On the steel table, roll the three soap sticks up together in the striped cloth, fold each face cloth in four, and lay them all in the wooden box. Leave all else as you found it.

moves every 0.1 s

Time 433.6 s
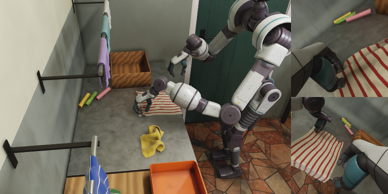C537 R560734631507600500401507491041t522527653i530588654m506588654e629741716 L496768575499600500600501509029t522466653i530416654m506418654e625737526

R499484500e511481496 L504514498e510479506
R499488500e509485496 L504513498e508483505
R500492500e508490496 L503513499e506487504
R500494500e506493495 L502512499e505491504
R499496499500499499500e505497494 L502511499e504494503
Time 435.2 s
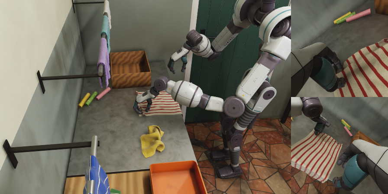C537 R559727631508600500401508490041t522527653i530588654m506588654e635735712 L497768575499600500600501509028t522465653i530416654m506417654e628727528

L507511501 B506501500
L509511502 B507502500
L510511502 B508503500
L511511502 B509503500
L512511502 B510503500
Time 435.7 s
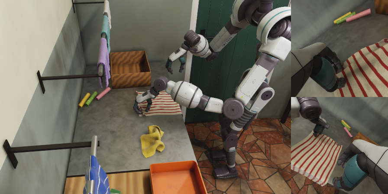C537 R555727629508600500401508490041t522527653i530588654m506588654e631734710 L497768574499600501600501509028t522465653i530416654m506418654e627728526

L513511503 B511503500
L514511504 B512503500
L515511504 B513503500
L516511504 B514503500
L516511505 B514504500
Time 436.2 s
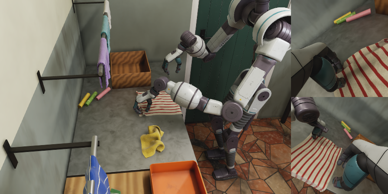C537 R549727627508600500401508490041t522527653i530588654m506588654e625734708 L497768574499600500600501510028t522465653i530416654m506417654e625731523

L517511505 B515504500
L518511505 B515504500
L518511505 B516504500
L518511506 B516504500
L519511506 B517504500
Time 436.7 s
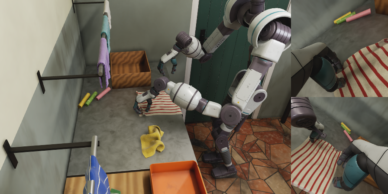C537 R541727624508600500401508490041t522527653i530588654m506588654e617734705 L497768574499600501600501510029t522465653i530416654m506417654e623733520

L519511506 B517505500
L519511506 B517505500
L519511506499500498500e512504497 B517505500
L520511506 B517504500
L519511506 B517504500
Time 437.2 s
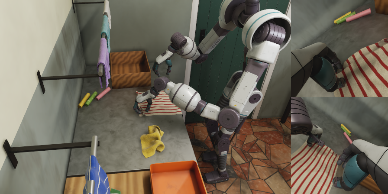C537 R532727621508600500401508490041t522527653i530588654m506588654e608734702 L497768574499600500600501510028t522465653i530416654m506417654e620735515

L519511506 B516504500
L519511506 B516505500
L519511506 B516505500
L518511506 B516504500
L517511505 B515504501
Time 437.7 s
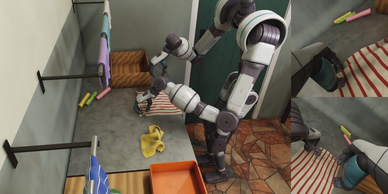C537 R524727617508600500401508490041t522527653i530588654m506588654e600734699 L497768574499600500599501510028t522465653i530416654m506417654e618738512

L517511505 B514504501
L517511505 B513504500
L516511504 B513503500
L515511504 B512503500
L514511504 B512503500
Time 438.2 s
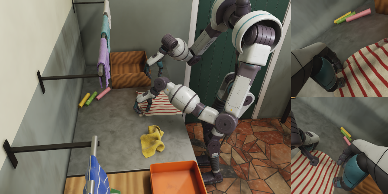C537 R517727615508600500401508490041t522527653i530588654m506588654e593734696 L497768574499600500599501510028t522465652i530416654m506417654e616739510

L513511504 B511503500
L512511503 B509502500
L511511503 B508502500
L511511502 B507502500
L509511502e505500497 B506502500
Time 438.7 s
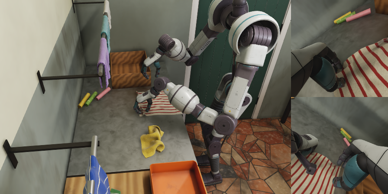C537 R513727613508600500401508490041t522527653i530588654m506588654e588734694 L497768574499600500599501510028t522465652i530416654m506417654e615740508

L508511501 B505501500
L507511501 B504501500
B503501500
L504511500
hold
hold
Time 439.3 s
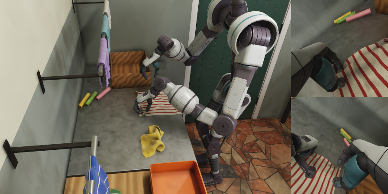C537 R511727613508600500401508490041t522527653i530588654m506588654e586734694 L497768574499600500599501510028t522465652i530416654m506417654e614740507

Re496496506 L499500500500500500500
Re489487518
Re482479527 L499501500
Re481475530
Re482475529 Lt500502500i500499501m500498500
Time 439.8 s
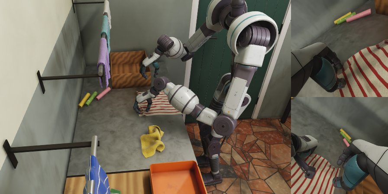C537 R511727613508600501401508490041t522527653i530588654m506588654e580727703 L497768574498600500599502510031t522468653i530415654m506417655e614740507

Re482474527 Lt500505500i500496501m500495500
Re482473525
Re483474522
hold
R500501500
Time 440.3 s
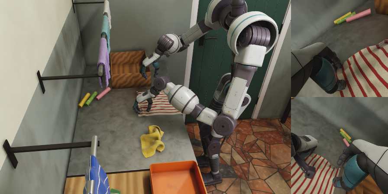C537 R511727613508600500401508490041t522527653i530588654m506588654e571715714 L497767574498600500599502510040t521472653i530412655m506412655e614740507

hold
Li499500499
hold
hold
R497509504500500501500
R493517509500500502500e511497513
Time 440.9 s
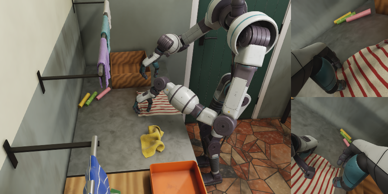C537 R510728613508600500401508490041t522527653i530588654m506588654e572715715 L497768574499600500599501510040t521472653i529412654m506412654e614740507

R489526513500500503500e515497517 Li501500501
R487530515500500503500e518498517
R486535515500500503500e520500515
R486536513500500504500e519501513
R487538511500501504500e517503509
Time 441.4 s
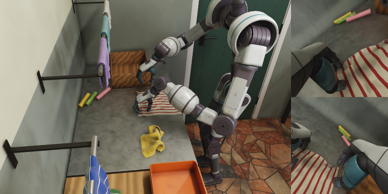C537 R503744620502600501401503490041t522527653i530588654m506588654e580714723 L497767574498600500599502510040t521472653i530412655m506412654e614740507

R488538508
R489536504
R490534501 Li499499499
R493530499
R495525499
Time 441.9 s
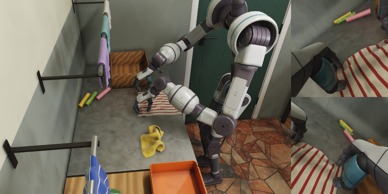C537 R498762622501600500400501490041t522527653i530588654m506588654e585717722 L497768574499600500599501510040t521473653i529412654m506412654e614740507

R498518499
R499512500500500501500
R499510500
R500509500
R500507500
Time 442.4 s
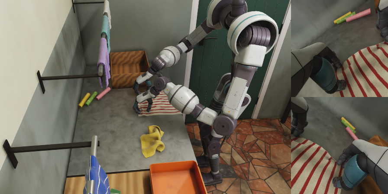C537 R497769622500600500400500490041t522527653i530588654m506588654e587719721 L497768574499600500599501510041t521472653i529411654m506412654e614740507

R500506500500500501500
R500504500
R500503500m500501500e499498502
Rt500505500i500497500m500499500 Lm499499500
Rt501510499i500494499m500497500
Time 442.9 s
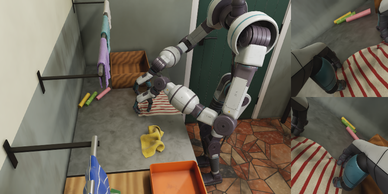C537 R497770622499600500400499490040t521528653i530588654m506588654e587719721 L497768574499600500599501510041t521472653i529411654m506412654e614740507

Rt501513498i500493499
Rt501509498m500497499 Li501501501
Rt500503500m500498500
Rt500499500
Rt499497501i500501501 L500503500m501500500
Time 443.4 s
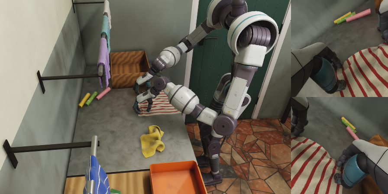C537 R497770622499600500400499490024t522538651i530581653m506584654e587719721 L497768574498600500599502510040t521472653i530412655m505411654e614740507

hold
R500503500t499496502 L500504500
R499503500 L499504499
R496503499m500499500 L496504498i500499500
R492503497 L492504496
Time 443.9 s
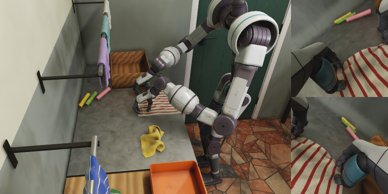C537 R496770621499600500400499490027t521535653i530582654m506583654e587719721 L497768574498600501599502510040t521473653i530413654m506411654e614740507

R487504495 L487504494
R484504493m500499501 L484504492499500499500
R481504492 L482504491i500497500
R480504491 L481504490
R479504491 L480504490t500499501i500496501
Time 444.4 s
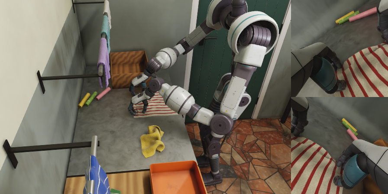C537 R488770618500600500400500490031t519531654i530582654m506582655e581720715 L489768570499600500600501510041t521473653i530413654m506412654e608738507

R480504491 L480504490m499500501
R481504492 L481504491t500498500
R482504492 L483504492
R485504494 L486505493
R489504496 L489504494m501499500
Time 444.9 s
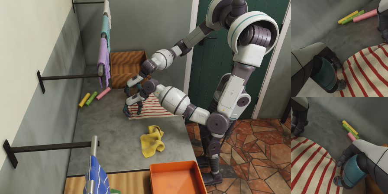C537 R480770614500600500400500490031t519531654i530582654m506582655e576721709 L481768566499600500600501510039t522472653i530412655m505413655e603737507

R493504498
L497504498
hold
R499504500
Lt499500500
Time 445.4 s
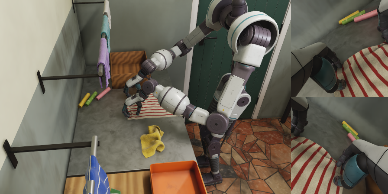C537 R479770613500600500400500490031t519531654i530582654m506582655e575722708 L480768566499600500600501510039t522472653i530412655m506412654e602736507

Li500497501
hold
hold
Lt500501500i500497500
hold
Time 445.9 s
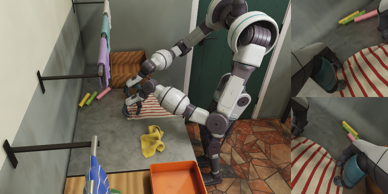C537 R479770613500600500400500490031t519531654i530582654m506582655e575722708 L480768566498600500600502510040t521472653i530412655m506412655e602736506

R497504499e499499502 L497504499
R494504498 L495504498
R491504497 L492504496
R489504496 L489504494m499500500
R486504495 L486504494
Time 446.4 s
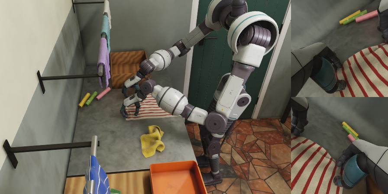C537 R476770612500600500400500490031t520531654i530582654m506582655e573721706 L476768564499600499600501510041t521473653i530411655m506412654e600736507

R484504494 L484504493i500499500e489495498
R483504493 L483504493t501500499
R482503493 L482504492
R481503493 L482504492501500500500
R481503492 L482504492i500498501
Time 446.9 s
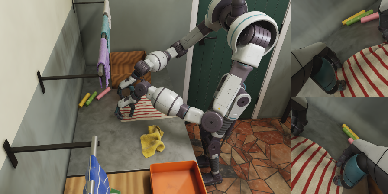C537 R467770609500600500400500490030t520531654i530582654m506582655e567721701 L467768561499600500600501510040t522473652i530412654m505412654e594733506

R482503492 L483504493t500500501m501499500
R483503493 L483504493
R484503494 L484504494
R486503495 L486504494t500499500
R488503496 L489504495
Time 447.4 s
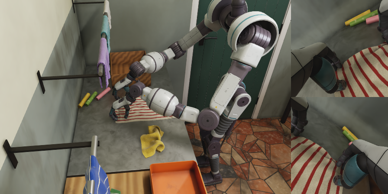C537 R459770605500600500400500490030t520532654i530582654m506582655e562720694 L460768558499600500600501510041t522473653i530412655m506412654e589731507

R491503496e495497497 L491504496
R494503497 L494504497
hold
Lt499499500
R499503500
hold
R499502500t501501500 Lt500497500i500504500m500503500
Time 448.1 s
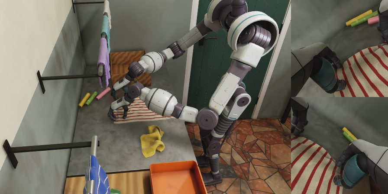C537 R457770604499600500400500490030t520532654i530582654m506582655e560719693 L458768557498600500600502510040t521472653i530412655m506412654e587730508

R499501500t501498500i500504501m500503500 L499502499t500495500i500505500m500504500
R499498500t501495500i500507501m500507500 L500499499m500504500
R499495500t501494500i500507500m500507500 L500496499t501492499i500505499
R499491500m500505500 L500492500t501484496i500511497m500505499
R500489500 L500490500t500501500i500499500m500501500
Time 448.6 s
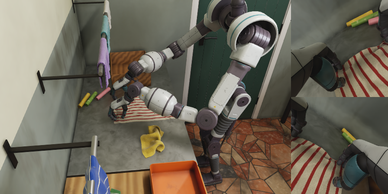C537 R457768605499600500400499490042t521527654i530589655m506590655e560719694 L458766557499600500600501510022t522461652i530421654m506417654e587730507

R499488501i500501500 L500490498i500496501
R495485502500502499500 L500488495500500499500
R489482504500505499500 L500486490
R485480506500508499500 L500485486500500499500
R482483508500510499500 L501488483
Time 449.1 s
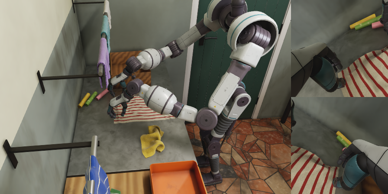C537 R453759606500600500400500497044t521526653i530590655m506590655e556717692 L458758553500600500600500510029t521467653i530417654m506417654e586728504

R481487509500510500500 L501491483
R481494511500511500500 L501495483e502495486
R479497512500512500500 L501497482
R476497514501513500500 L500497480
R475497514501514500500e487492487 L500498479
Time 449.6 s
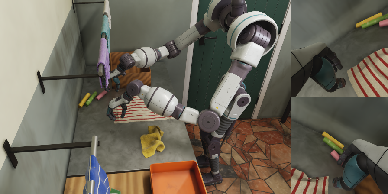C537 R441754612500600500402500518044t521526653i530590655m506590655e551715686 L458755543500600500600500510029t521467653i530417654m506417654e587725498

R475498515500515500500 L501499479
R475498515500515501500 L501499479
R478500515501514501500 L501499480
R480500513501512500500 L501499482
R482499512501511500500 L501499485
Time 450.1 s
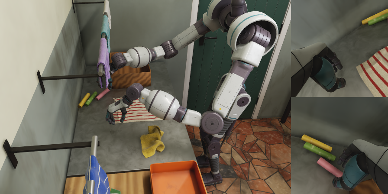C537 R429753620500600500410501543044t521526653i530590655m506590655e545711678 L458754533500600500600500510029t521467653i530417654m506417654e589724492

R486500509500509500500 L501500489
R491500506500505501500 L500501493
R497501502501502501500 L500500497
hold
R501501500500500500500
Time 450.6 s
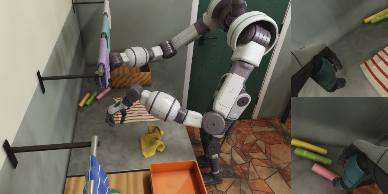C537 R425753623500600500414500551044t521526653i530590655m506590655e542709675 L458754530500600500600500510029t521467653i530417654m506417654e590723490

R500500500
hold
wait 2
R501501500
R501500500
hold
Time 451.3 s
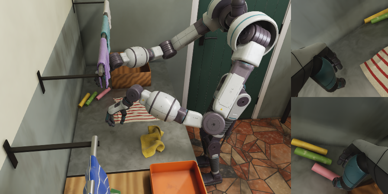C537 R425753623500600500414500550044t521526653i530590655m506590655e542709675 L458754530500600500600500510029t521467653i530417654m506417654e590723490

hold
hold
R499505500
R499510500
R498515500
R498516500500499500500
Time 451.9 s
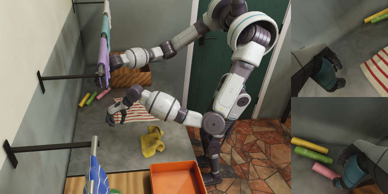C537 R424756623500600500414500550044t521526653i530590655m506590655e543710674 L459754530500600500600500510029t521467653i530417654m506417654e590723490

R498516500
R499515500
R500513501
R500512501e501501501
R500511500e500500501
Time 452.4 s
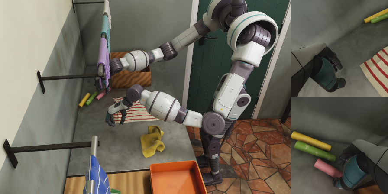C537 R424764623500600500413500550044t521526653i530590655m506590655e544711673 L458754530500600500600500510029t521467653i530417654m506417654e590723490

R500511500
R500510500
R500508500
R500506500
R500505500
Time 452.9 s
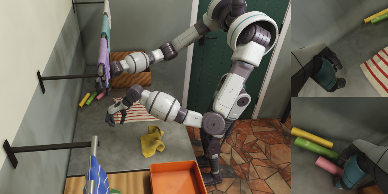C537 R424769623500600500413500550044t521526653i530590655m506590655e544712673 L458754530500600500600500510029t521467653i530417654m506417654e590723490

hold
hold
hold
Rt500505500i500496500m500496500
Rt500506500i500493500m500492500
Rt500506500i500495500m500495500
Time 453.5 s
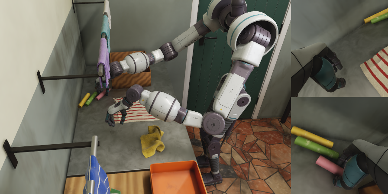C537 R424769623500600500413500550036t521530653i530586655m506586655e544712673 L458754530500600500600500510029t521467653i530417654m506417654e590723490

Rt500505500i500495500m500494500
Rt500505500i500495500m500496500
Rt500502499i500498499m500499499
Rt500504499i500498499m500499499
Rt501508498i500496499m500498499
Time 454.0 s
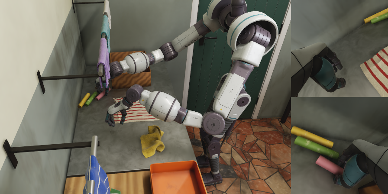C537 R424769623500600500413500550027t521534653i530582654m506582654e544712673 L458754530500600500600500510029t521467653i530417654m506417654e590723490

hold
Rt501508498i500494499m500496499
R500500500
hold
hold
R500497500
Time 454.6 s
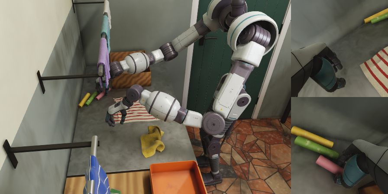C537 R424770623500600500413500550025t522535653i530581654m506581654e544712673 L458754530500600500600500510029t521467653i530417654m506417654e590723490

R500494500
R501491500
R502490500
R502489500
R502488499
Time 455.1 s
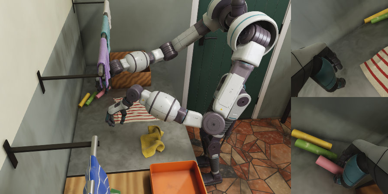C537 R424765623500600500413500550025t522535653i530581655m506581654e544712674 L458754530500600500600500510029t521467653i530417654m506417654e590723490

R506488496500499500500
R511488493500497500500
R519488487500494500500
R526488482500492500500
R532490478500491499500e511507512
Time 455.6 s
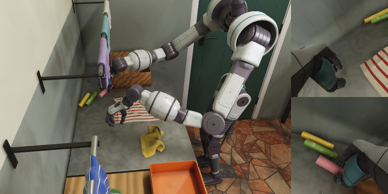C537 R432759617500600500410500543025t522535653i530581655m506581654e547714677 L458754530500600500600500510029t521467653i530417654m506417654e590723490

R534491477500490499500e511506512
R535495477500489499500e512507511
R535498477500489499500e513509510
R538501477500489499500e514510510
R541501476500488500500e515510511
